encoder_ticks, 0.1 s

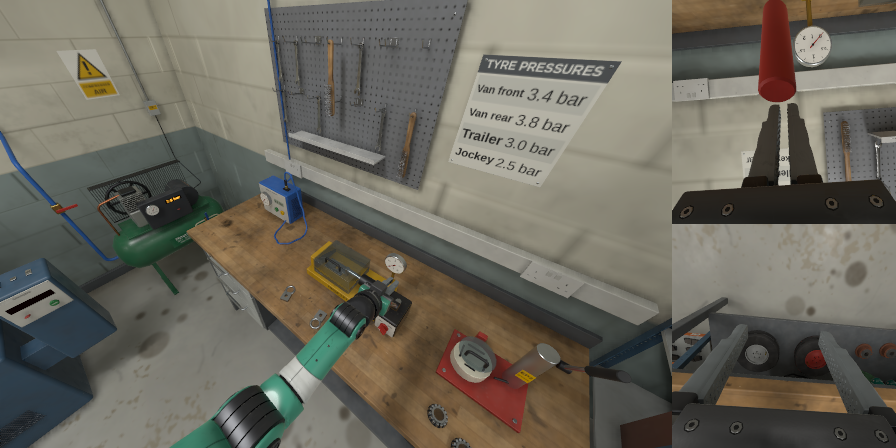R joints -31 40 15 0 -55 31, 336 6 982, 0 0 -100, 0 100 0, 80. L joints -1 45 46 -2 -25 2, 693 188 1274, 91 -1 -41, 1 100 0, 7. Torso joints 602. Base. Camera 266 54 1849, 59 48 -64, 63 -77 0
1691,2503,2219,2047,1423,2406,80,2034,2556,2568,2030,1768,2071,7,602,0,0,2048

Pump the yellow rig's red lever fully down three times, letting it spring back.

1691,2503,2218,2048,1423,2405,80,2034,2555,2570,2030,1768,2072,9,602,0,0,2048
